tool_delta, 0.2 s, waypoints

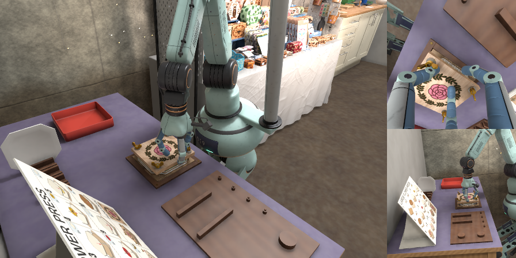R -44 492 617, -1 100 0, -66 0 -75, 49, tips 0 -35 147, 27 15 147, -27 16 146. Base. Camera 560, 1 54 84, 100 -1 0

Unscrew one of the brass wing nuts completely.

R514482500499501517498t500504499i500500500m500500500 B500500500
